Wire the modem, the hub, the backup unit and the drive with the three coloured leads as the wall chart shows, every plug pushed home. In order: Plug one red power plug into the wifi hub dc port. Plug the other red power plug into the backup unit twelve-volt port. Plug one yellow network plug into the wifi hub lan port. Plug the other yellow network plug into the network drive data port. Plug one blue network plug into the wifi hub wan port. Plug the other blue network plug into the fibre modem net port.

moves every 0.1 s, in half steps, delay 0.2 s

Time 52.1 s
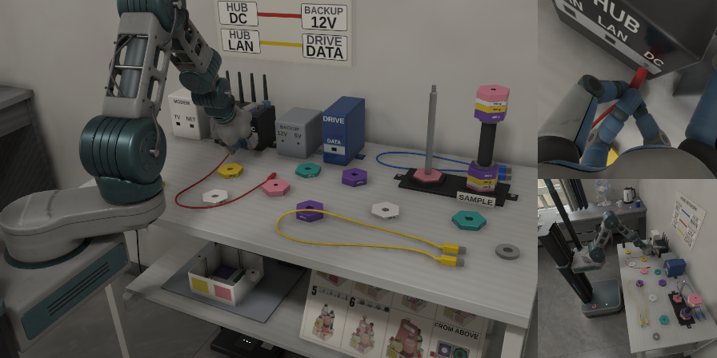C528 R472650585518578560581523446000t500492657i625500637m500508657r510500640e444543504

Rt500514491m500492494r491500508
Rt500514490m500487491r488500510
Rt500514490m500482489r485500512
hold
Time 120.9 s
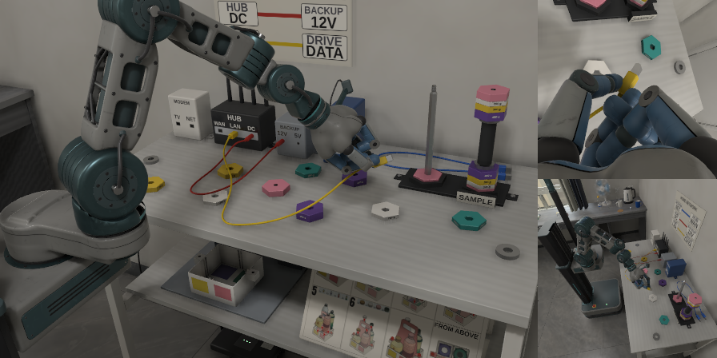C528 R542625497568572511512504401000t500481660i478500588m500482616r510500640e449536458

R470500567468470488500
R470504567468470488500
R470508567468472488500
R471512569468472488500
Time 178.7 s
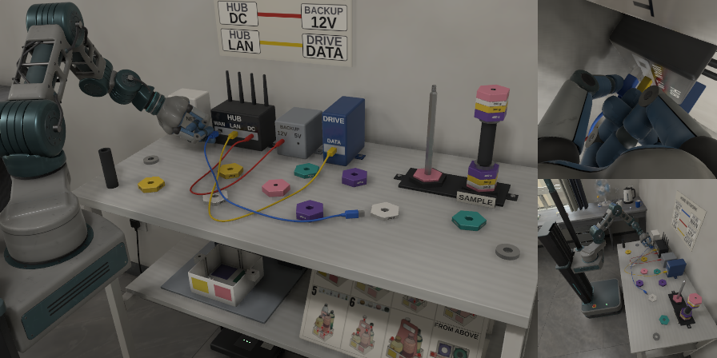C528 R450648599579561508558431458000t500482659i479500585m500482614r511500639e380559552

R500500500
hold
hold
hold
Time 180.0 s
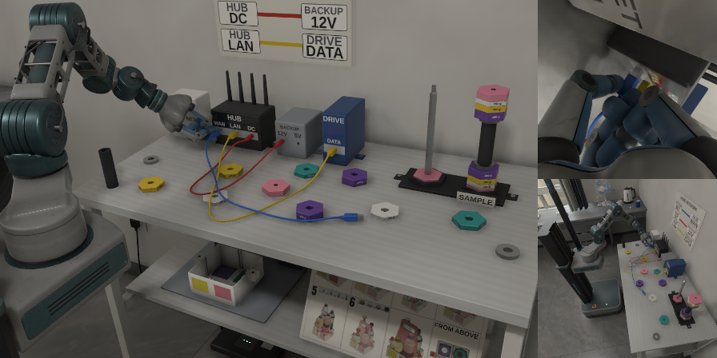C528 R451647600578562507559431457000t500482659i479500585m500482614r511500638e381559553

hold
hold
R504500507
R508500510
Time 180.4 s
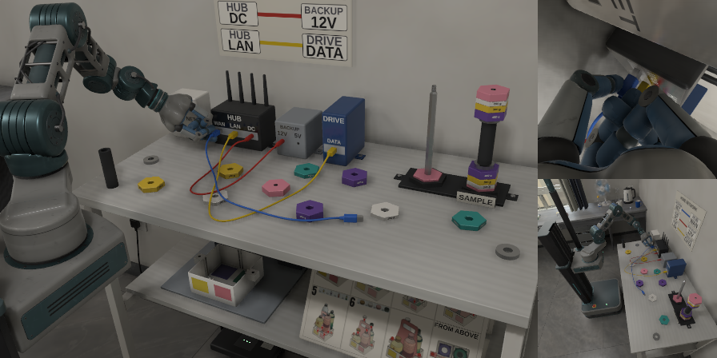C528 R451647600578562507559431458000t500482659i479500585m500482614r511500638e381559553

R510502511
R510502511
R510500511
R511500513
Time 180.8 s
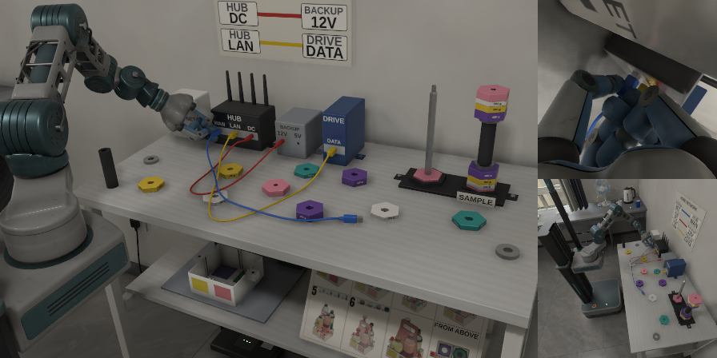C528 R451647602578562507559431458000t500482659i479500585m500482614r511500638e382560554

R511500513
R513500513
hold
hold
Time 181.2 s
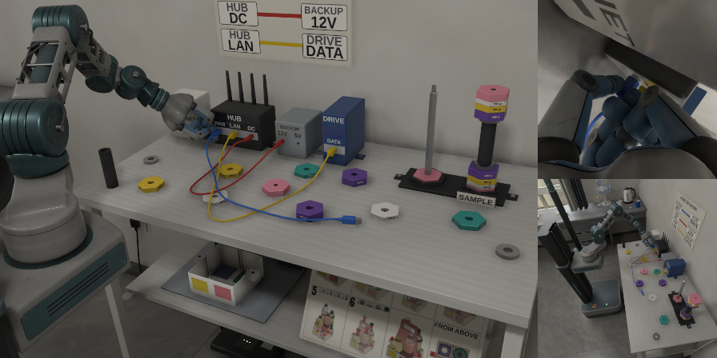C528 R452648602578563507559431458000t500483659i479500585m500482614r512500638e382561554

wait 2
R505498505
R503500503
R501500502
hold
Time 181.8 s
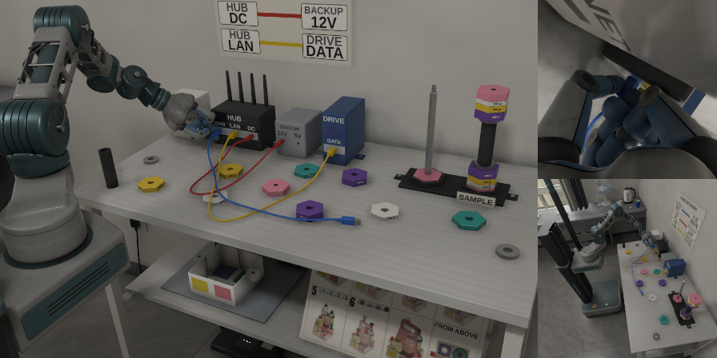C528 R452648603578563507559431458000t500483659i479500585m500482614r512500638e382561554

hold
Rt500487498i499500509m500500501r502500496
Rt500488497m500500501r503500494
Rt500488497m500500499
R500500502t500489495i499500510m500499498r505500492
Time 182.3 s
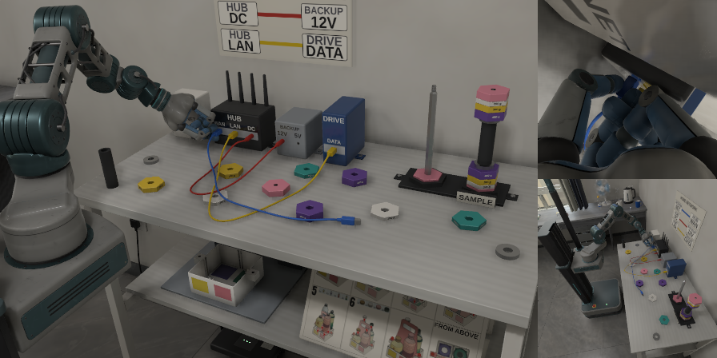C528 R452648603578562507559431457000t500476657i479500585m500482615r510500638e382561554

Rt500482500i501500512m500499498r508500489
Rt500487503i502500514r511500487
Ri503500515r509500491
Rt500499502i504500516r506500495
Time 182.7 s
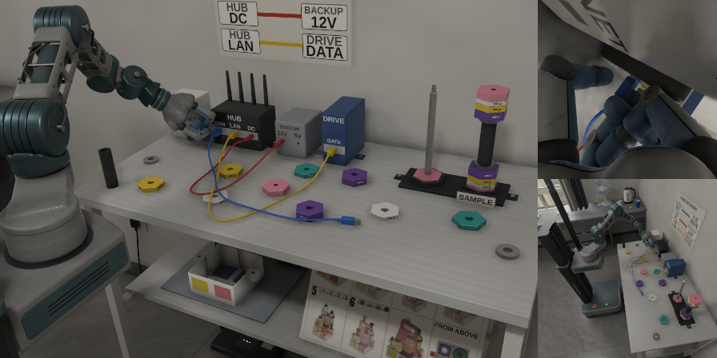C528 R452648603578562508559431457003t500461654i478500587m500483616r509500638e382561554

Rt500501501r504500497
Ri504500516r507500494
R504502499r511500490
Rr512500488
R502500499i503500513r513500486
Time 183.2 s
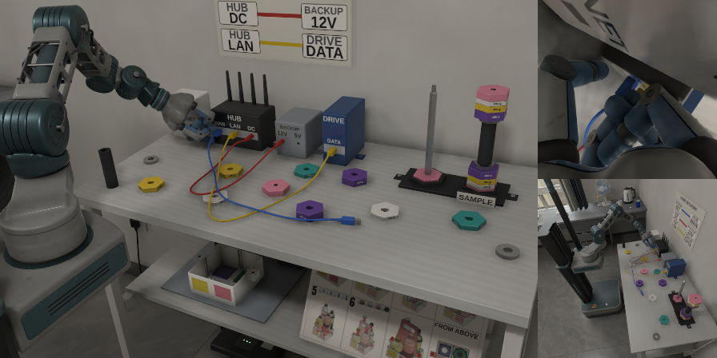C528 R452647603578562508559431457007t500457658i479500590m500483617r509500639e382561554

R492498498i502500512r513500485
R480494497i501500511r512500486
R465492494t500501500i499500508r507500493
R455488489t500502500i498500507r505500495
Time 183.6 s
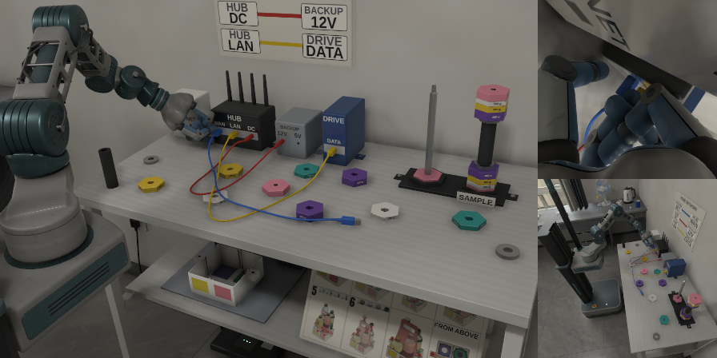C528 R451647603578562508559431457007t500458658i479500590m500484618r509500639e382560554

R454472479502502500500t500503500i498500506r504500496
R459454466505506503500
R481446442513514513500i498500507
R504446421519522523500
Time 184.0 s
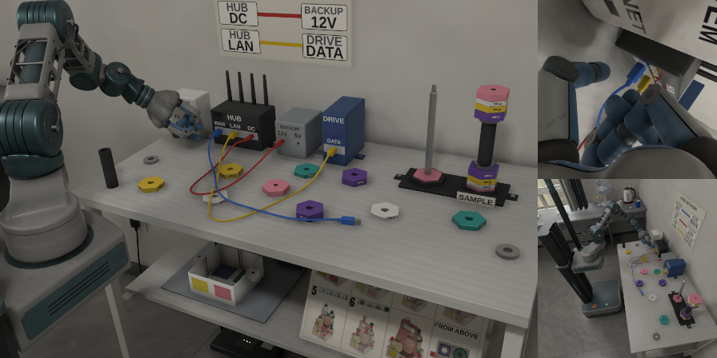C528 R442643599578563508559432456005t500460658i478500590m500484618r508500640e376557551

R528454410522528528500
R545464406524532528500i499500507
R566478405522532528500
R581490402520532527500i499500507
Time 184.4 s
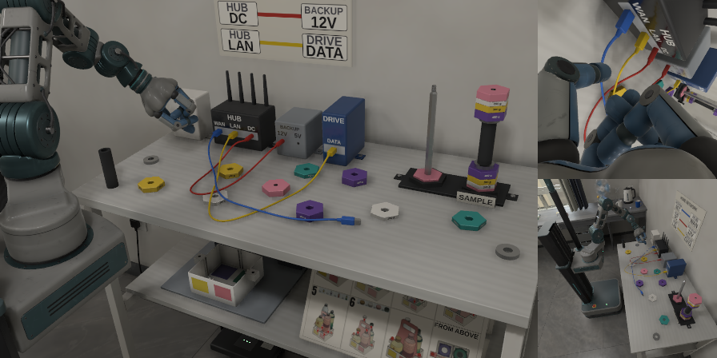C528 R443632583568573506560450438004t500461658i478500591m500484618r508500640e377542534

R591498402516532526500
R597502404516532526500
R599502404514534526500
R599502404514534526500i499500507
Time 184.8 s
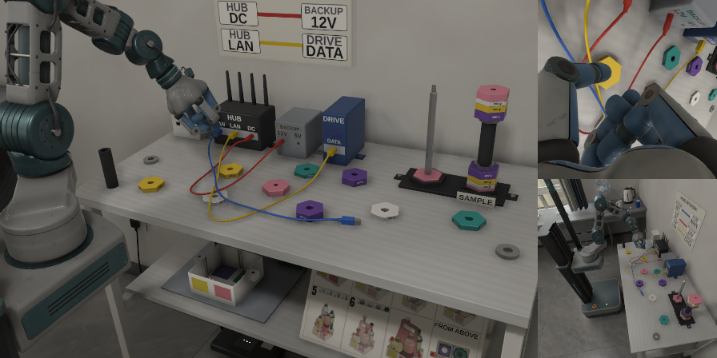C528 R461631562553585503551471419004t500461658i478500591m500484618r508500640e388534518

R596502406513534524500
R597504404511534523500
R596506406509534523500
R594508409507532522500
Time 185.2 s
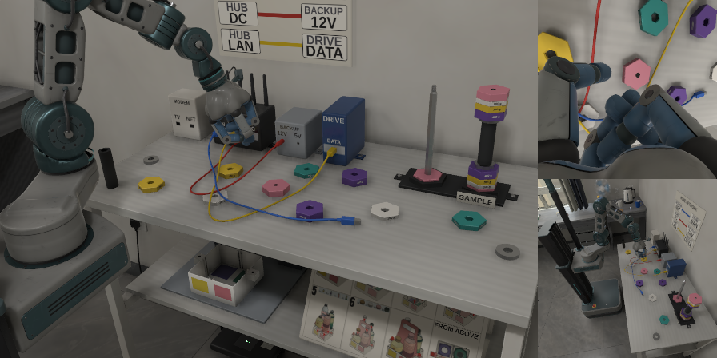C528 R482631542537593500532487406004t500461658i478500591m500484619r508500640e403532511

R587512412508532520500
R582516415506532520500
R579520420504532519500i499500507
R573524425502530517500
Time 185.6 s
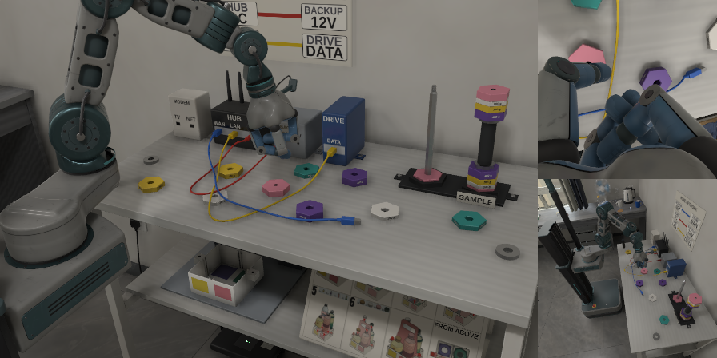C528 R501634522521598498509496400004t500461658i478500591m500484619r508500640e424535507

R569528426500528516500
R564530429501526515500
R561532434499526514500
R553534441499524512500
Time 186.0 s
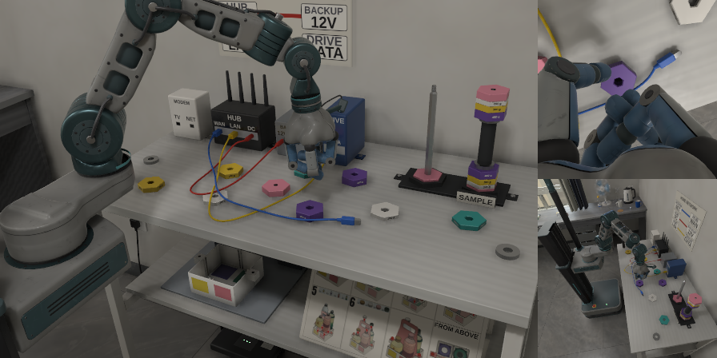C528 R517639506507600496487496401005t500461658i478500591m500484619r508500640e446541502

R542536454498518508500
R528536470499510506500
R511536486500504502500
R502536492500502500500
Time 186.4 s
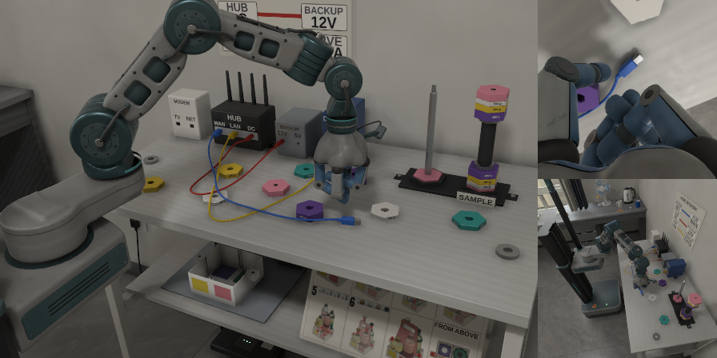C528 R527647494497600494472494404005t500461658i478500591m500484619r508500640e463550496

R496528491
R491518487
R486508482e488500497
R485502478
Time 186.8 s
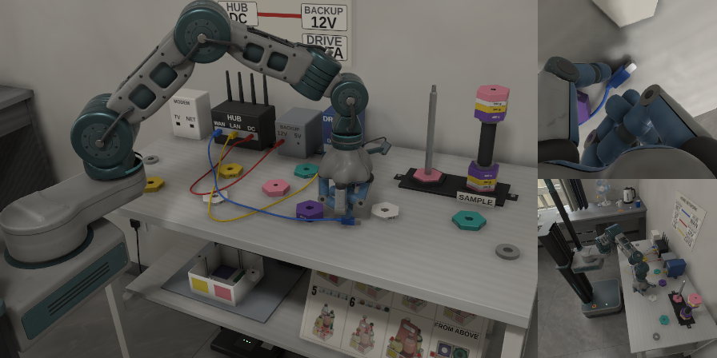C528 R528654492496600494471493405005t500461658i478500591m500484619r508500640e467554494

R483500475
R484500474
R482500473
R481500475
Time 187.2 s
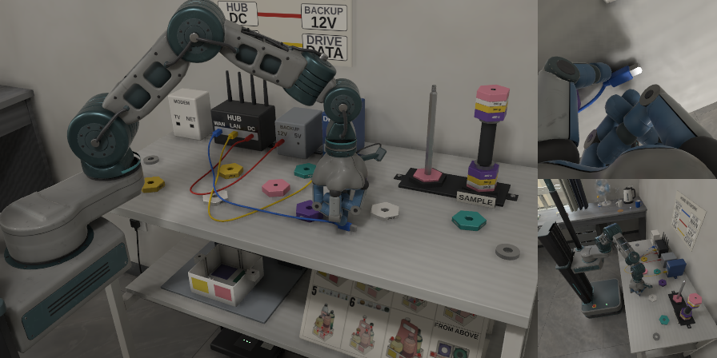C528 R524654487496600494471493405005t500461658i478500591m500484619r508500640e465553493

R483498475
R486492480
R492482490500502498500
R498476500501502494500
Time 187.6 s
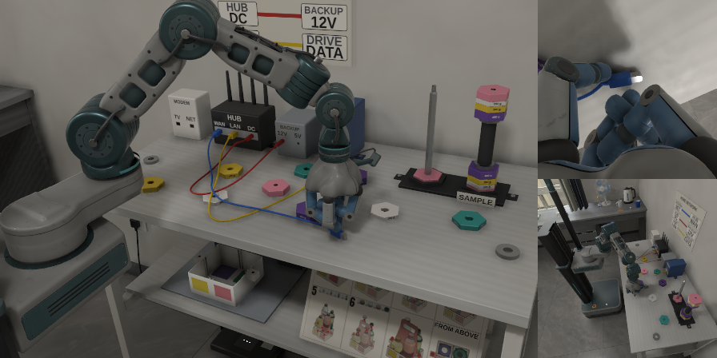C528 R521654482496600494471493405005t500461658i478500591m500484619r508500640e463551490

R497480503506508483500
R494490507513512470500
R490498506517514463500
R490502506520516459500
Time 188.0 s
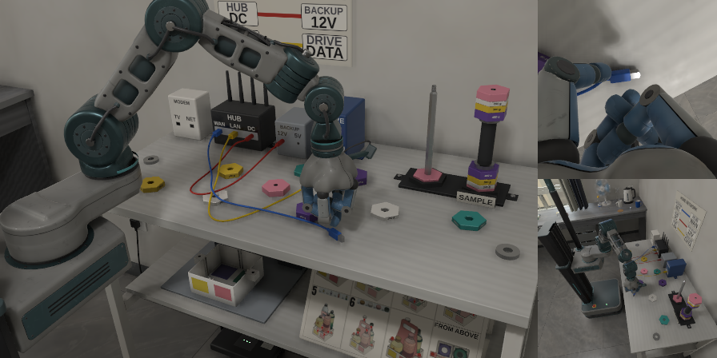C528 R520650481506600498467500406005t500461658i478500591m500484619r508500640e457547489

R490504506522518458500
R490504506524518458500
R490504506526516459500
R492504506525514463500
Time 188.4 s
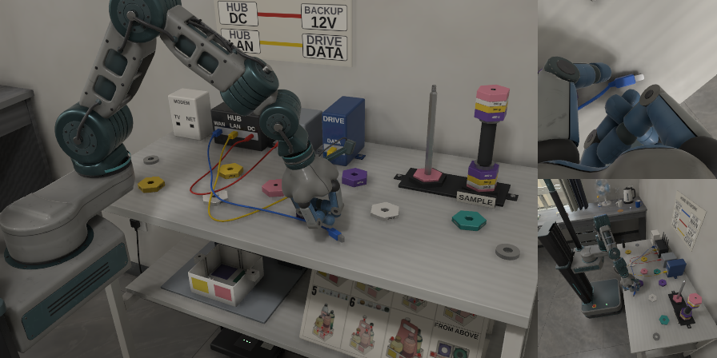C528 R519651483535593510459525412005t500461658i477500591m500484619r508500640e445542487

R495502503516508477500
hold
R500502500500500498500
R500500500
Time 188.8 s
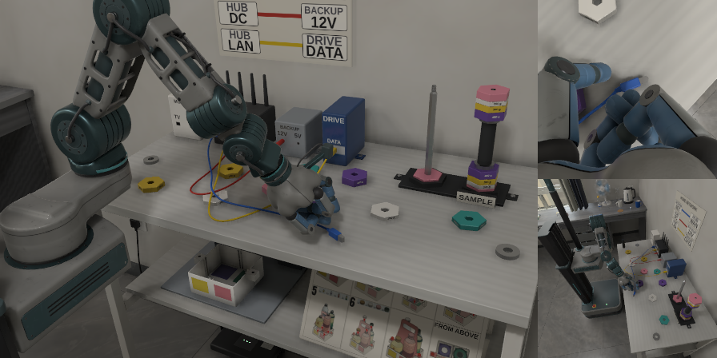C528 R518651484555581519459546421005t500461658i477500591m500484619r508500640e441541482

hold
Rr498500505
hold
hold
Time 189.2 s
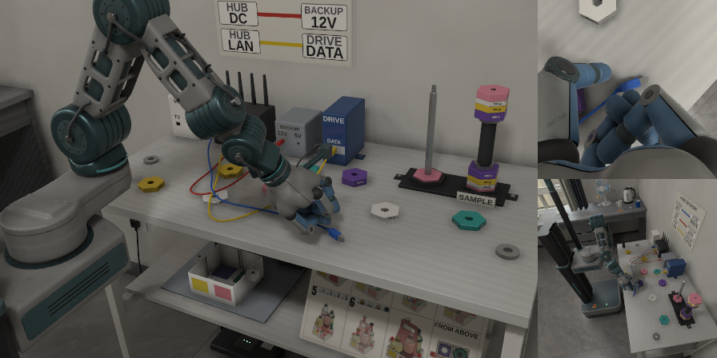C528 R518651484555581519460546421005t500461658i477500591m500484619r508500640e441541482

hold
hold
Rr501500499
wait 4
Rm500492484
hold
hold
Rm500492484
hold
hold
Rm500492484
hold
hold
R500506500500514500500
R500510502500528502500
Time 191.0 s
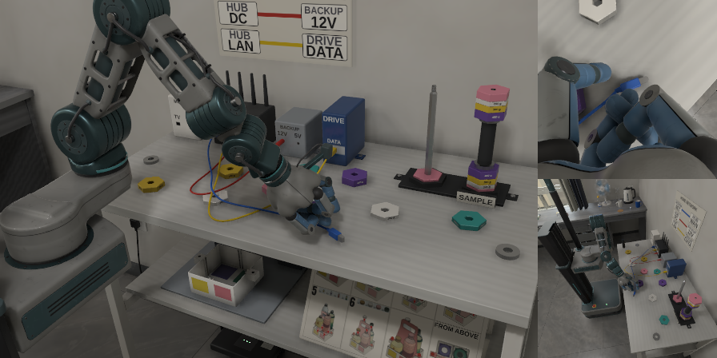C528 R518651484555581519460546421004t500461658i477500592m500484619r505500645e441541482

R499512506500532502500
R499512504500532500500
R500512502499530498500
R500514502499528498500
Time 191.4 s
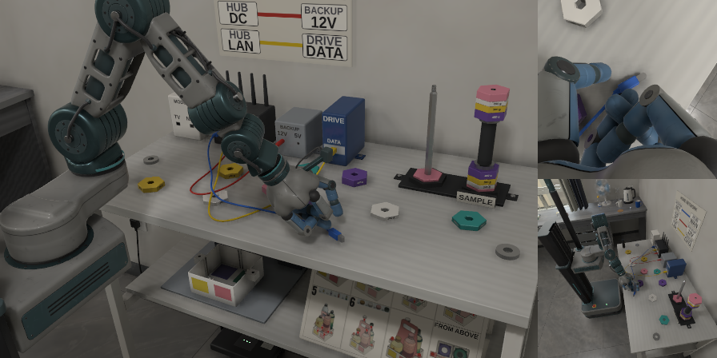C528 R518653484557582509445546430004t500461658i477500592m500484619r505500645e440541486

R500520502498518500500
R500522502500508500500
R500520500
R498516500
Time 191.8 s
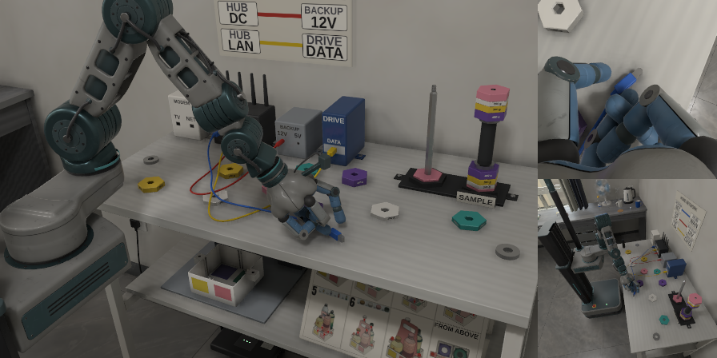C528 R518657485558581499435546440004t500461658i477500592m500484619r505500645e441543491

R500510500
hold
Rr499500501
Rr499500502
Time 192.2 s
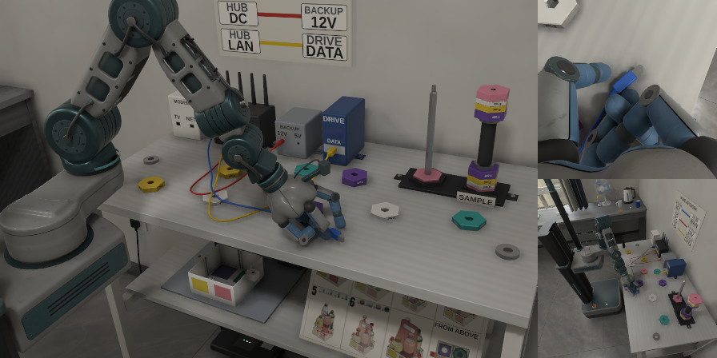C528 R518659485559581499434546440004t500461658i477500592m500484619r506500644e443545491

Rt500511500r498500503
Rt500516501r497500503
Rt500516501r497500504
Rt500515499r496500503
Rt500520496
Rt500522495r498500501
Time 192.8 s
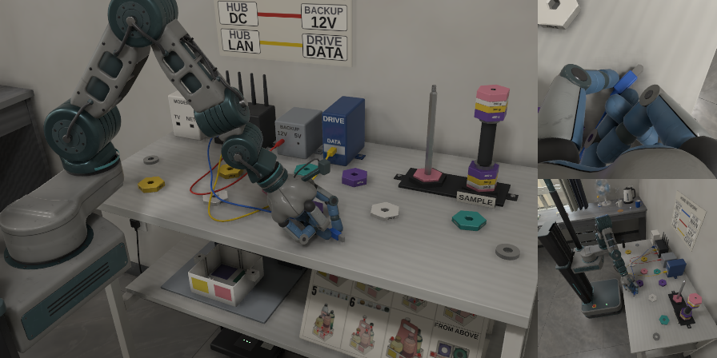C528 R518659485559581499435547440000t500473660i477500592m500484619r505500646e443544491

Rt500524492r499500500
Rt500529486r499500499
R497512493497502503500t500533482r499500499
Rt500532482
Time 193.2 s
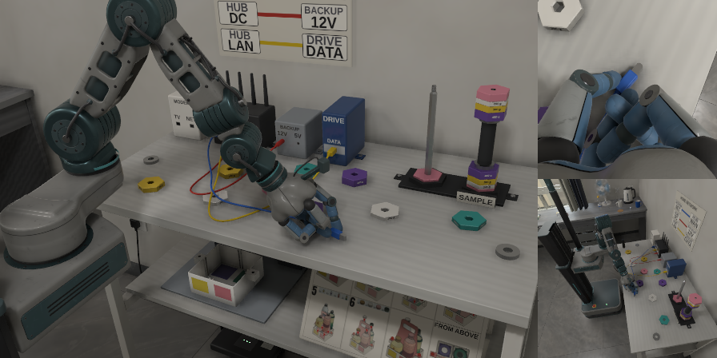C528 R518658485560580500436548440000t500477662i477500592m500484619r505500645e443544491

R495512495t500532481m500492484r497500503
Rr496500506
Rt500532481r498500505
R495508495
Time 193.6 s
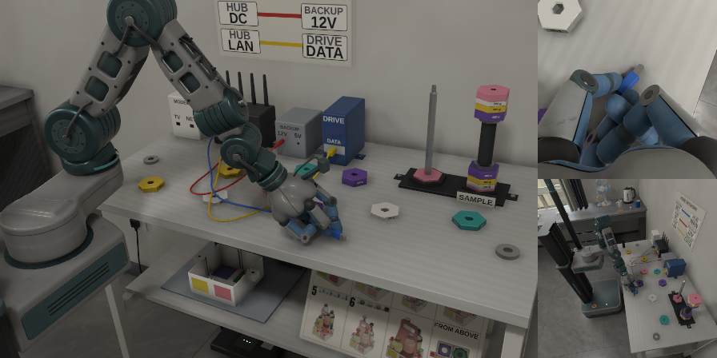C528 R519658485560580499436548440000t500479661i477500592m500484619r507500642e443544491

R493488496499498506500r497500505
R492466500499496506500m500492484r495500506
R490444508500490502500r494500507
R484436517500484502500r492500508
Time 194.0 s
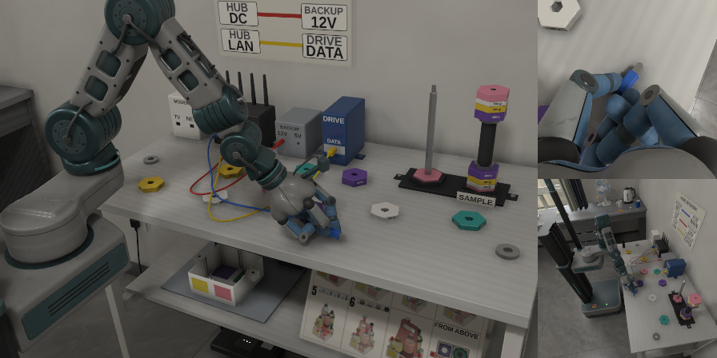C528 R518656484559581499435547440000t500479661i477500591m500484619r508500642e442543491

R479430520500476502500r490500508
R472426522500470502500
R467422525500466500500
R467426527500464498500
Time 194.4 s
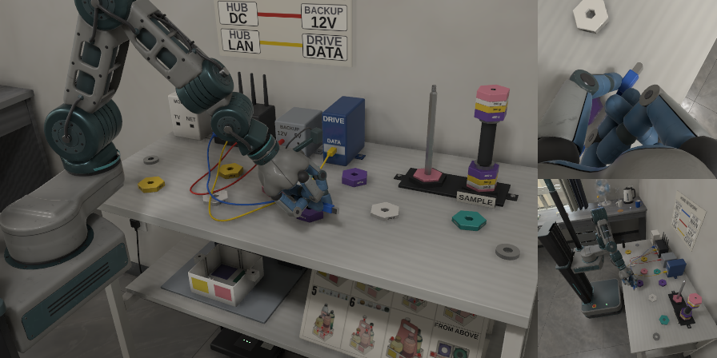C528 R514642488558581507444546431000t500479661i477500591m500484619r508500642e431537492

R481452518502476500500
R494484507
R502500500
R500500498
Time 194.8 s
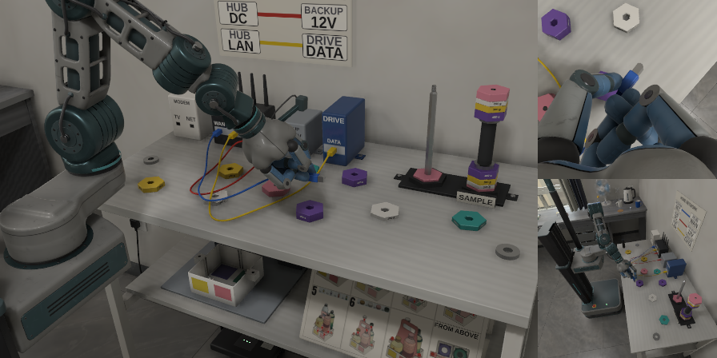C528 R508629493556581518458546421000t500479661i477500591m500484619r508500642e418532493

R495496503499498498500
R470488532490488491500
R440480564478476487500
R424474579473470483500
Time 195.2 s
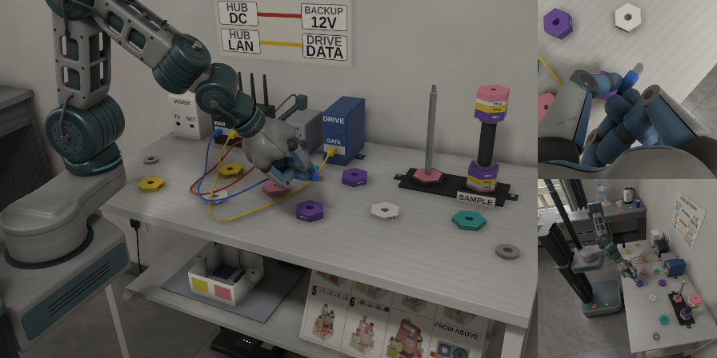C528 R507629494556581518460545420000t500479661i477500591m500484619r508500642e418532493

R424476579471470483500
R428476578471470485500
R426478579471470485500
R428480579471472485500
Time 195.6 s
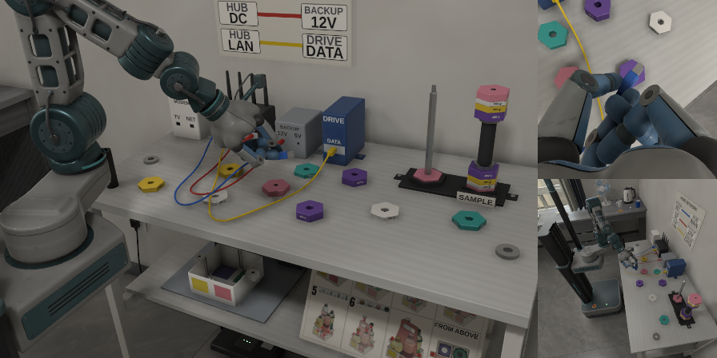C528 R490623512563576515488529405000t500479661i477500591m500484619r508500642e391530501

R428484579471472485500
R429488582469472484500e447500491
R427494581468474486500e463500501
R425498583466474486500e475504510
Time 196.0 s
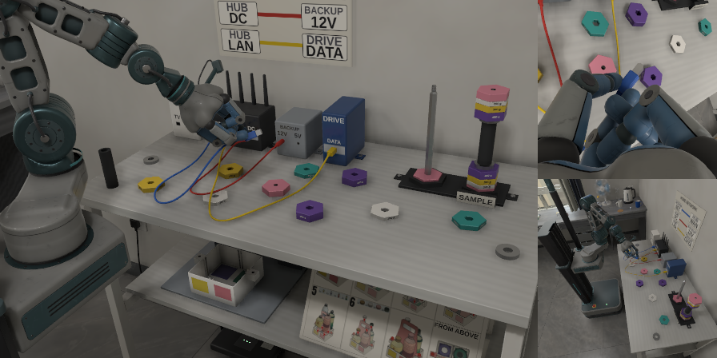C528 R476620527568572514508511401000t500479661i477500591m500484619r508500642e378530498

R430500586467474484500
R433506585465474483500
R429508584464474485500
R428508586464476485500
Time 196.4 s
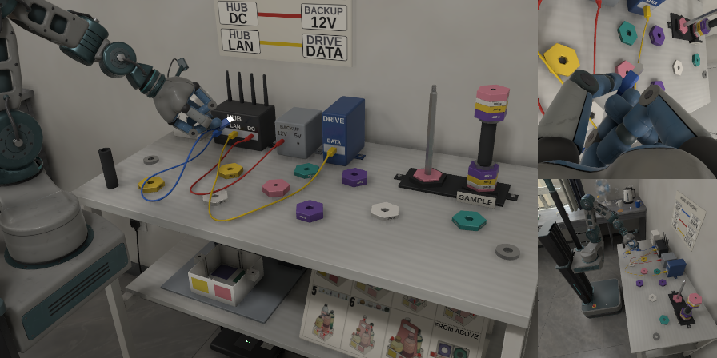C528 R460619545574567511528485405000t500479661i477500591m500484619r508500642e372531500

R432510587464476485500
R433512585464476485500
R435516583464478485500
R439522582466480488500
